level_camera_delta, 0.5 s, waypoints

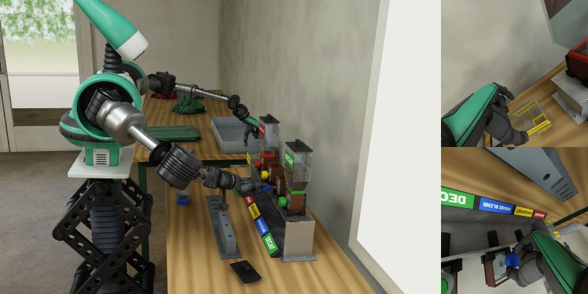R 169 579 1360, 98 -6 16, -8 72 69, 13, tips 14 27 124, 15 66 125, 7 44 65, -10 42 58, -22 41 53. L 176 547 1813, 0 100 0, -99 0 -10, 50, tips 15 -2 125, 15 -91 126, 7 -43 74, -10 -40 66, -22 -39 59. Base. Camera 1484, 1 30 95, 100 -2 0

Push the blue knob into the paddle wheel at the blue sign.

R536497502500500500487t507542479i509456475m500500498r500501498l500500499 L501501500500500500501t500501500i500500500m500500499r500500500l500500500
